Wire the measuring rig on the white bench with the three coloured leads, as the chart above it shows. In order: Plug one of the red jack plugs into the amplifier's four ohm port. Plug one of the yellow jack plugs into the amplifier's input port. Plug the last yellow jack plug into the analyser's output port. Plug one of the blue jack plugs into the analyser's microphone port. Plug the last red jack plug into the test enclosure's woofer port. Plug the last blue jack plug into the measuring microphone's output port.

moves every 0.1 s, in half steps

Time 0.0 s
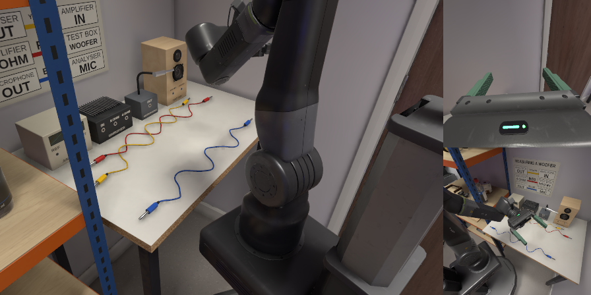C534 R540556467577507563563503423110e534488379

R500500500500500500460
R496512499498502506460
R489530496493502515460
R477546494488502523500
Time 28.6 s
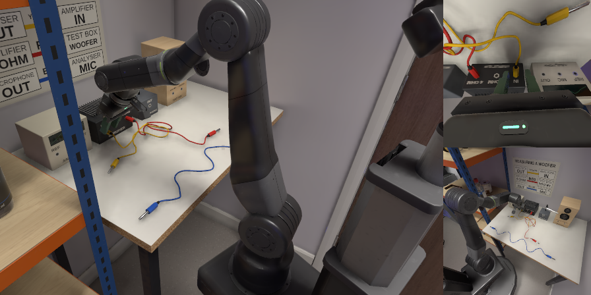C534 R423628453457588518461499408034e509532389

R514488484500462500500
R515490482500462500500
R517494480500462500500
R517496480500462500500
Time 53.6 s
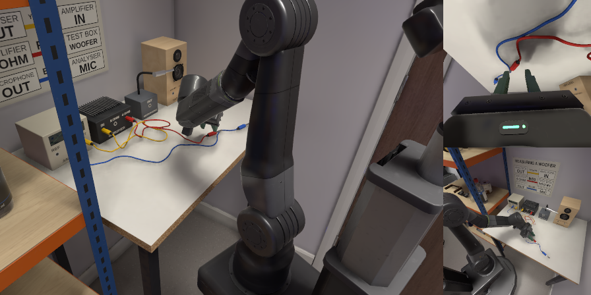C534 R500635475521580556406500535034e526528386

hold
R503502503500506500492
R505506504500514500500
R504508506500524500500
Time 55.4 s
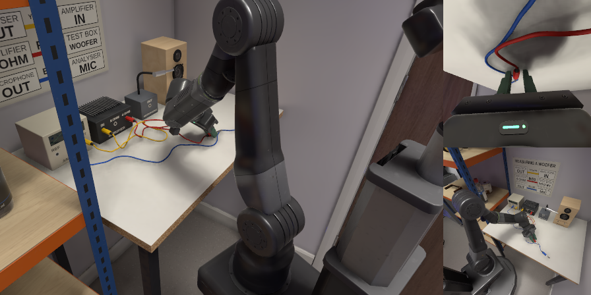C534 R503642478540580544427500568014e515532397

hold
hold
hold
hold
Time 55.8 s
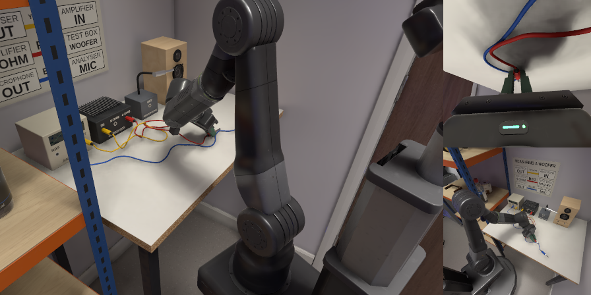C534 R502642478540580544427500568013e515532397

hold
R503484499500494500500
R502468501500484500500
R500458506502474501500
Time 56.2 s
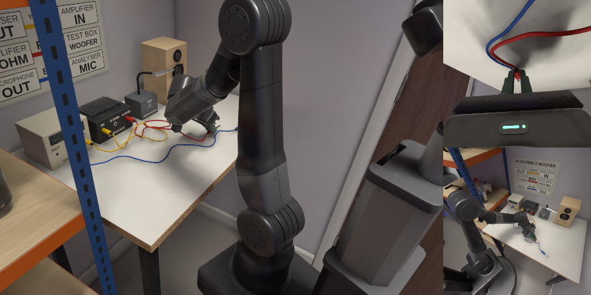C534 R503638478537580547421500562013e518531395

R497456514500466500500
R490456522500464500500
R487460527502464501500
R485468531502462501500
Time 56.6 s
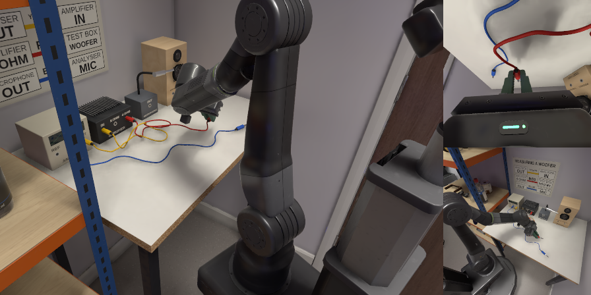C534 R500629483523580555408500538013e525528389

R484472535500462500500
R483474537500462500500
R481478538500462500500
R478484539500464500500
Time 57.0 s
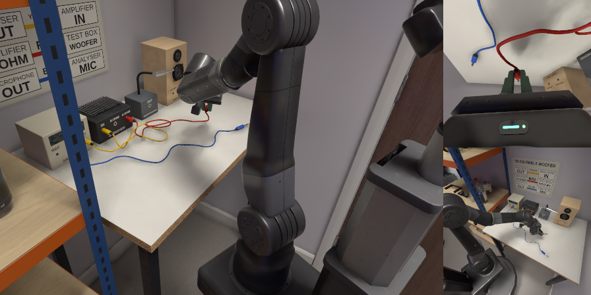C534 R497624490508580559401500514013e527528388

R478486541502464501500
R478490541502462501500
R480492540500462500500
R478494541500462500500
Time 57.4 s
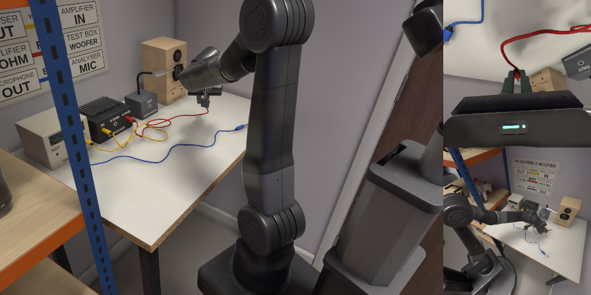C534 R491622501489580559402499482013e527529392

R478496541500462500500
R478500541501462498500
R478502541501462498500
R478504539500462500500
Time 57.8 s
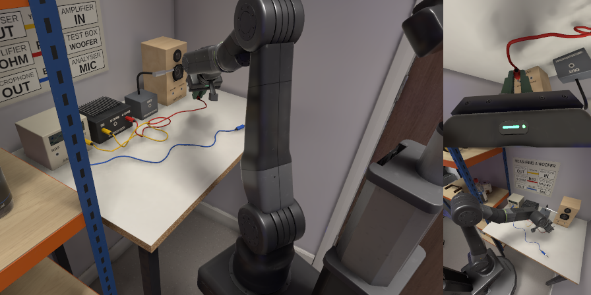C534 R486623510473580553411500455013e524531399

R478508539500462500500
R478512539500462500500
R477514537500462500500
R478518535500462500500
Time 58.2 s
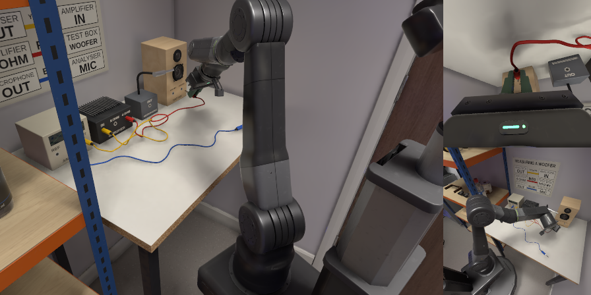C534 R481626519459580544427500432013e522534410

R480522533502462501500
R482526528502464501500
R484526522500466500500
R487520515500476500500
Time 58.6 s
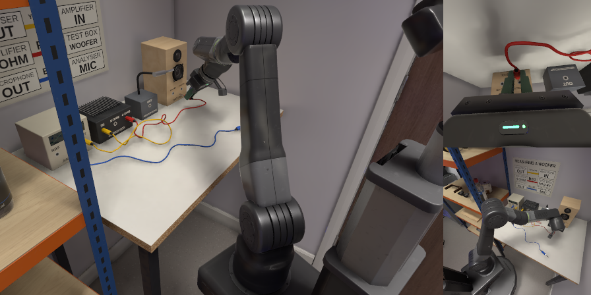C534 R477632525450580532446500416013e521540423

R491512508500488500500
R494504500
R499500497500498500500
hold
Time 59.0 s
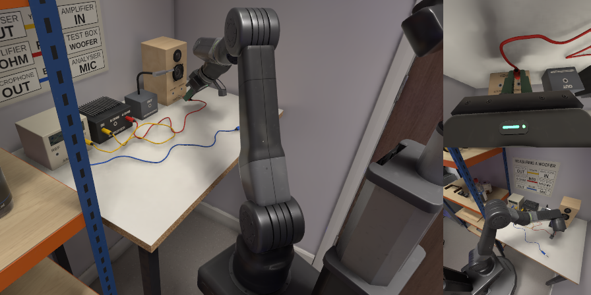C534 R476633525448580530450500414013e520542426

hold
R499500497
hold
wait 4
R501496496
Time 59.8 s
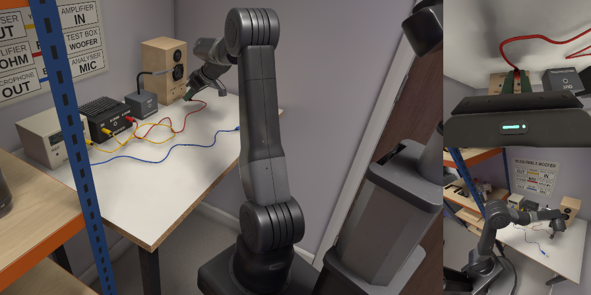C534 R476633525448580530450500414013e520542426

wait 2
R499498497
hold
R498498499
R491496503
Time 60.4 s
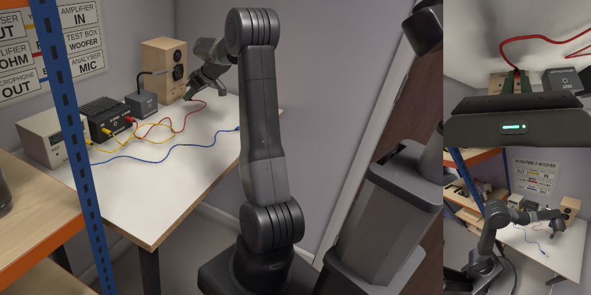C534 R476633525448580530450500414013e520542426

R480494508
R480496510
R482498509
R485498508
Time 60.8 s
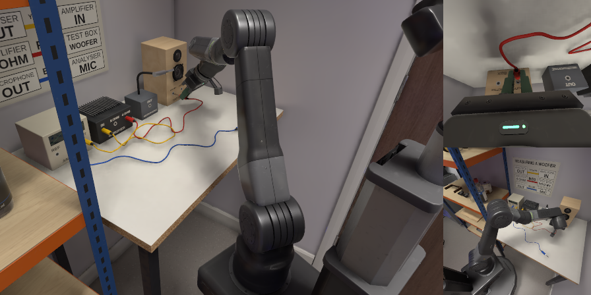C534 R472632527448580530450500414013e518544427

R485498506
R485498508
R480498510
R478498509
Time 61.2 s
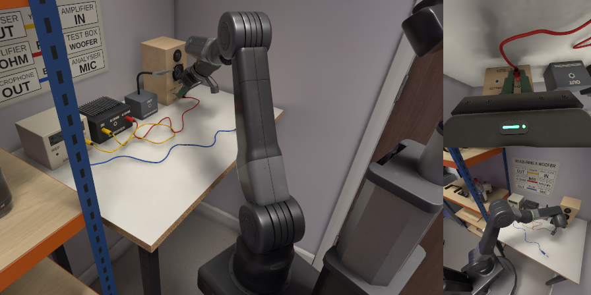C534 R469632529449580530450500414013e516545429

R478498509
R480498508
R478498509
R480498510
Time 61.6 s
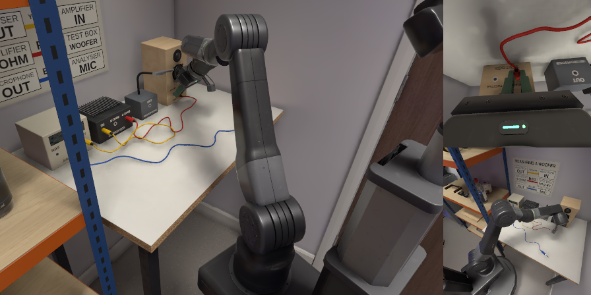C534 R465632531449581529450500414013e514547431

R482498509
R485498506
hold
hold
R494498500
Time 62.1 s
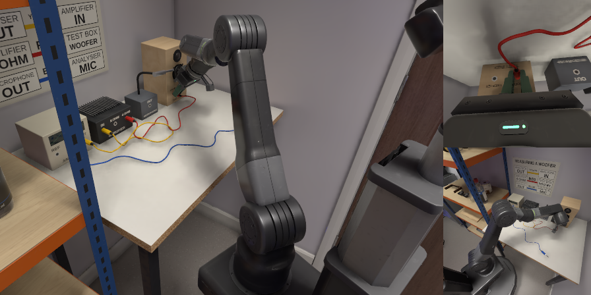C534 R465632532449581529450499414013e514547431

R501498496
R502498494
hold
hold
R499498496500500500521
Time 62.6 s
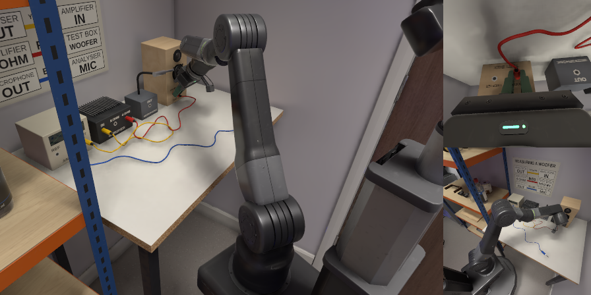C534 R465632532449580530449500414013e514547431

hold
hold
hold
hold
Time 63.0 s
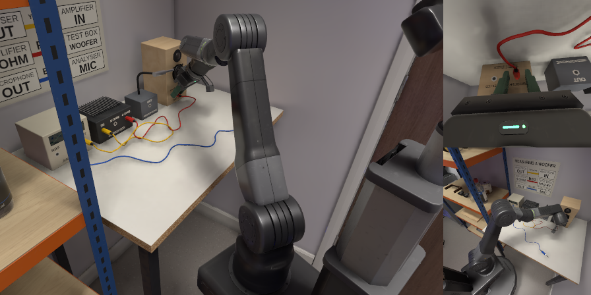C534 R465632531449580530449500414034e514547430

hold
hold
hold
R512482489500504500500
R525466481500510500500
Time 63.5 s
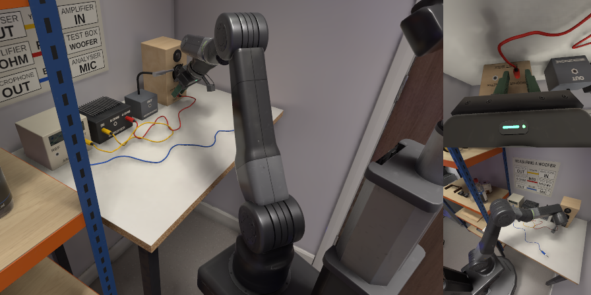C534 R467630530449580531447500415034e515546429

R537462470500522500500
R546470465500532500500
R551478460500536500500
R553484456500536500500
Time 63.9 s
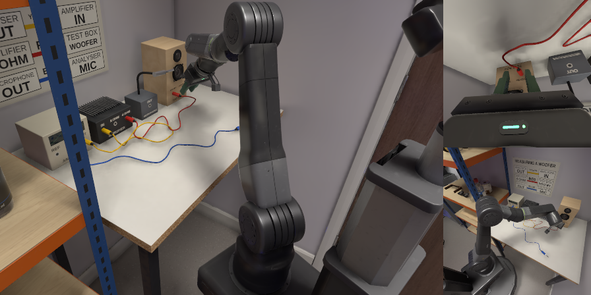C534 R476625524456580540431499427034e520538418

R553490456501536498500
R554492457501536498500
R556494458498536499500
R556496458498538499500
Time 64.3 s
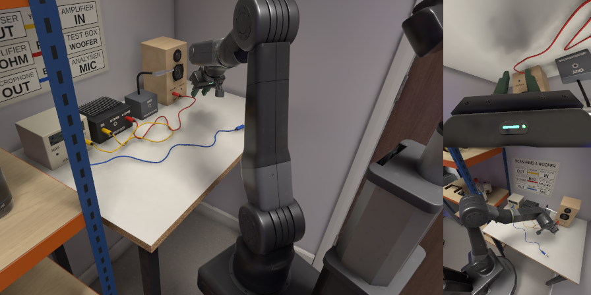C534 R489623514471581551413499452034e524532405

R554500459500538500500
R554502457500536500500
R556504458498536499500
R556504460499538497500
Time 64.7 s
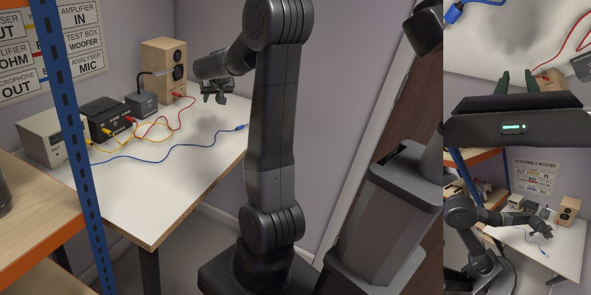C534 R501624506486581557403499477034e528529396

R554506459501538498500
R554508459500538500500
R556510460500536500500
R557512462500536500500
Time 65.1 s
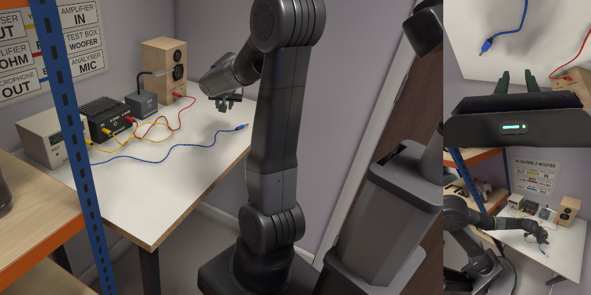C534 R513626497503581558400500505034e531528390

R557516462500538500500
R556520466498538499500
R552524471498536499500
R547528478500532500500
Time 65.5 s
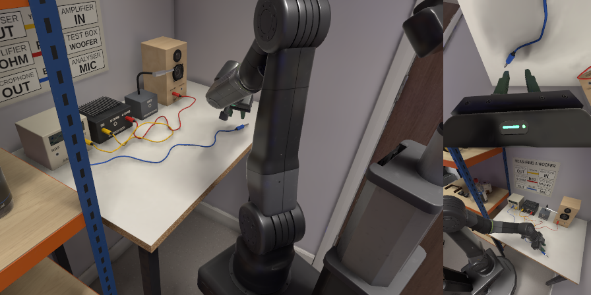C534 R525631490518582555405500532034e532527388

R533526490500524500500
R516520501500514500500
R507510504
R502502501
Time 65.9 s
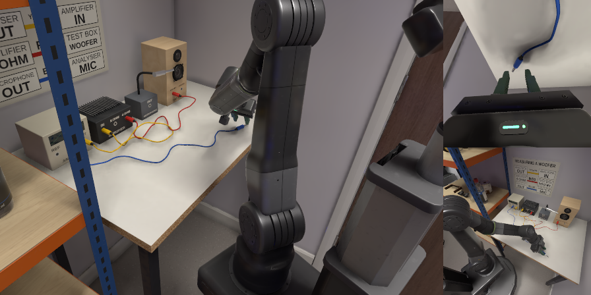C534 R529634491523582553408500540034e531528392

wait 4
R500500500
hold
R500500500
hold
hold
R499518504499504502500
R497534508499506502500
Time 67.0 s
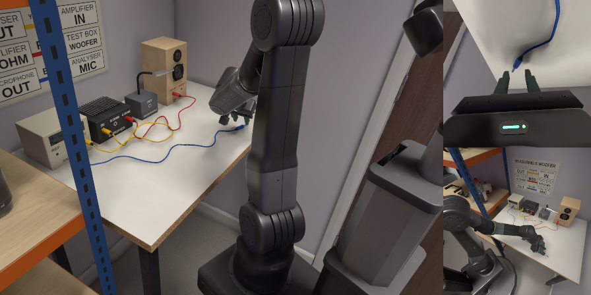C534 R529636491523582553409500541034e530528393

R498536506500504500500
R499526502
R498514499
R499504497
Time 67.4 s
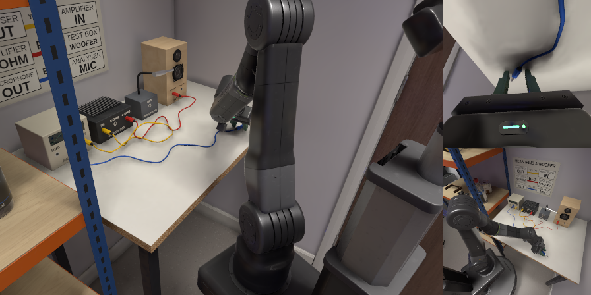C534 R528642492524582552410500543034e529530399

hold
R501498498500500500466
hold
hold
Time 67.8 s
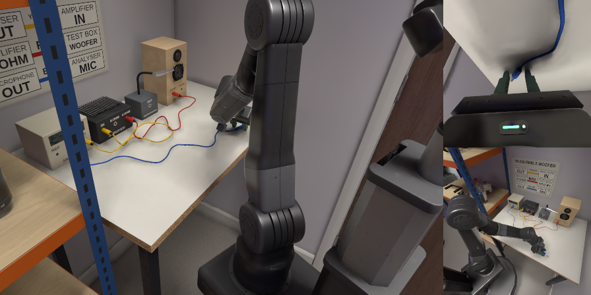C534 R528642492524582552410500543023e529530399

hold
hold
hold
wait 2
R499480497500494500500
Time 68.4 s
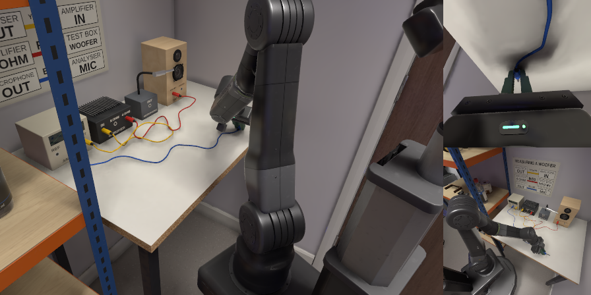C534 R528642492524582552409500542013e529530399

R496458499500486500500
R484444499500476500500
R468440500500466500500
R456444500500464500500
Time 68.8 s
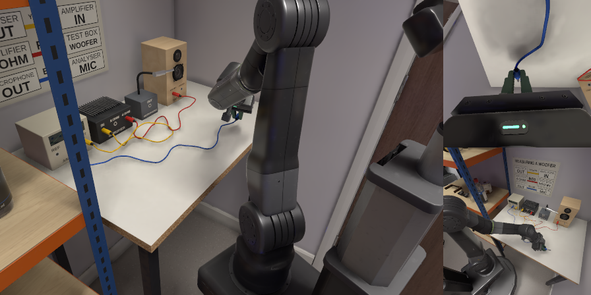C534 R523630492513582556403500523013e532528389

R445452501500464500500
R439462501500462500500
R436468502500462500500
R434474503500462500500
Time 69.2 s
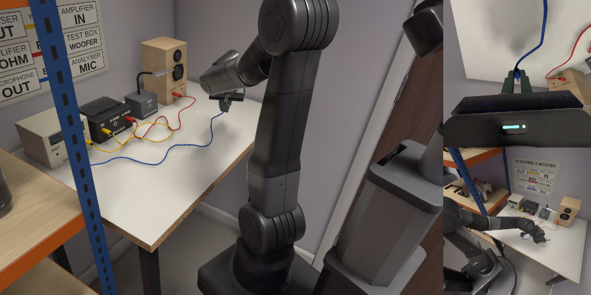C534 R512622492499582558400500499013e534527383

R431480504500462500500
R429486504500464500500
R427490503499464502500
R429494504499462502500
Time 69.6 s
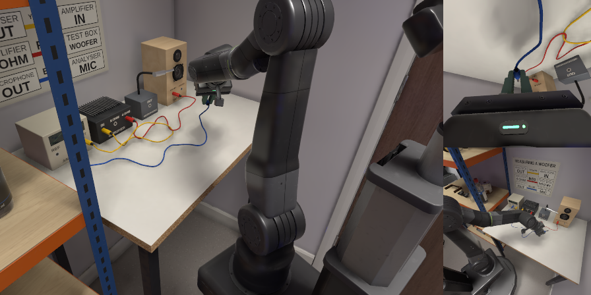C534 R494619493481582554405500468013e532527384

R429498504500462500500
R429502504500462500500
R429508504500462500500
R429512504500462500500
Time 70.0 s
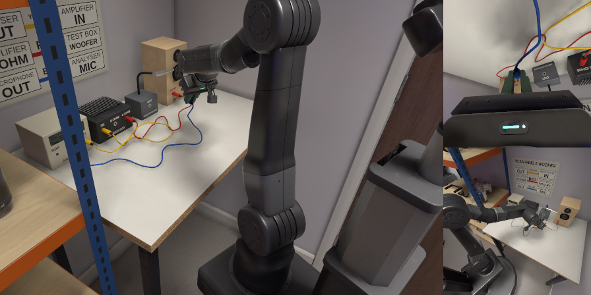C534 R479620494467582547418500442013e528528389

R431518504499464502500
R435524506499464502500
R437530504500462500500
R446536505500464500500
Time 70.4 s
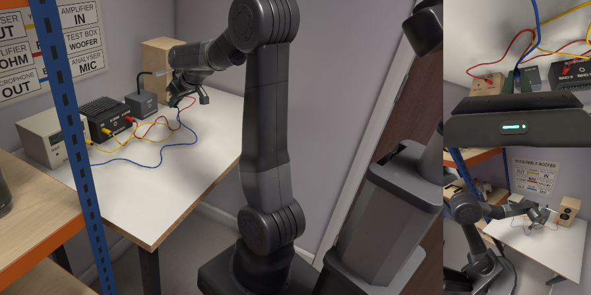C534 R464626495455582536437500422013e522531398

R454538504500468500500
R471530505501478503500
R484518503501488503500
R496508501500494500500
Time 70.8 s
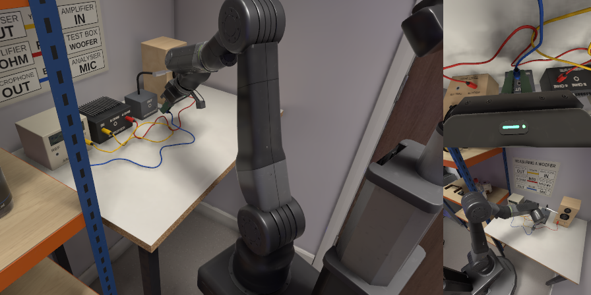C534 R458632496450581529449500414013e517534405

hold
hold
hold
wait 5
R491496503
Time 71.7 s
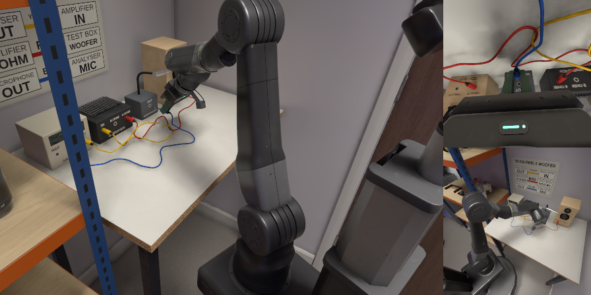C534 R458632496450582529449500414013e517534406

R480496508
R480498510
R485498508
R485498506
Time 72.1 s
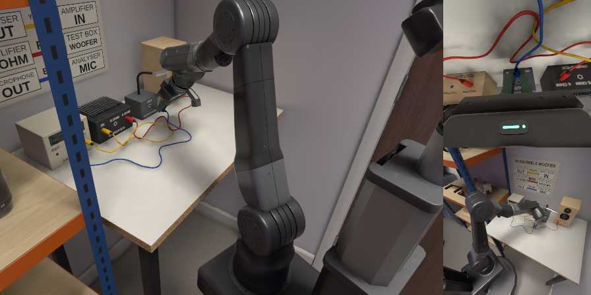C534 R454632498450582529449500414013e515535408

R485498506
R484498509
R482498511
R479498512
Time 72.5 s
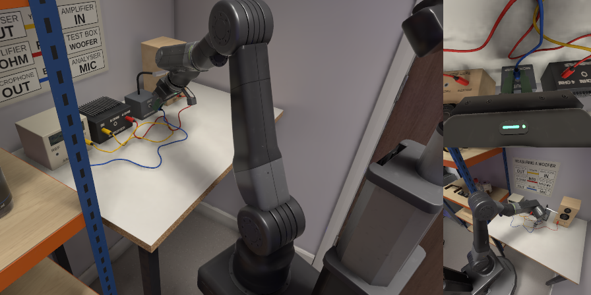C534 R451632500450582529449499414013e513536410

R479498512
R482498511
R481498513
R479498512
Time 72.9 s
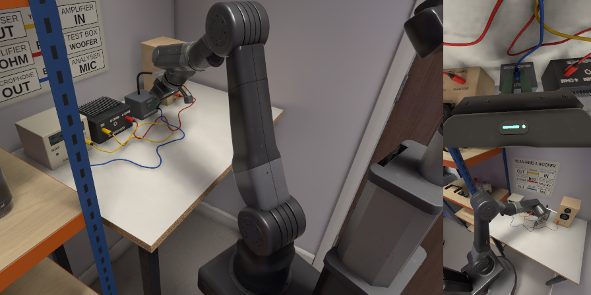C534 R448632502451583528450499414013e511538412

R482498511
R485498508
R489498507
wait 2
R497498501
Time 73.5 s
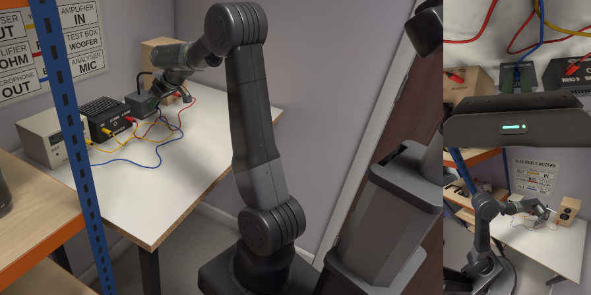C534 R447632502451583528450499414013e510538412

R503498497
hold
R503498497
hold
hold
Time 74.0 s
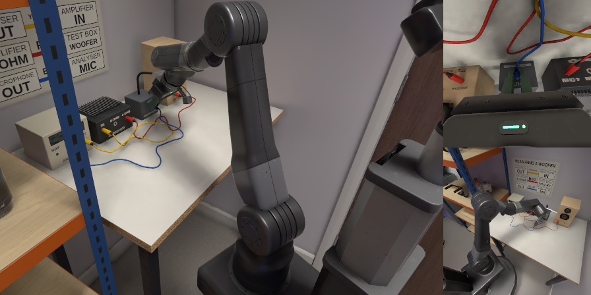C534 R447632502450582529449500414013e511538412

R503498497500500500518
hold
hold
hold
hold
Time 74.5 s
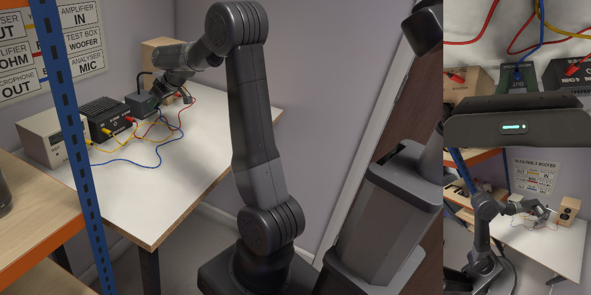C534 R448632502450582529449500414031e511538411

hold
hold
hold
R515476488
R533454477499500497500
